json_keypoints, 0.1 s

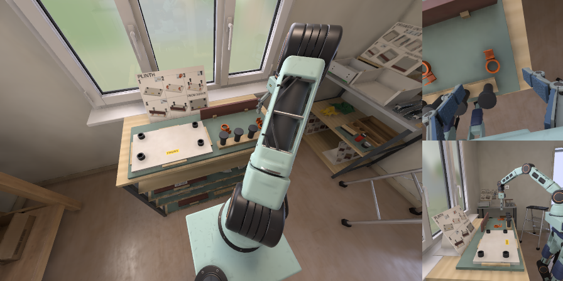R 491 -385 162, -1 1 -100, -2 -100 -1, 120. Base. Head -17 52. Camera -9 113 676, 59 -18 -79, -30 -95 0
{"arm": {"points": [492.2, -385.5, 281.5, 492.9, -314.6, 162.0, 490.1, -454.9, 161.1]}, "base": [0.0, 0.0, 0.000], "head": [-0.304, 0.906]}

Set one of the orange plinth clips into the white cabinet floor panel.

{"arm": {"points": [490.7, -385.1, 244.6, 491.7, -331.3, 124.8, 490.5, -438.0, 124.4]}, "base": [0.0, -0.1, 0.000]}
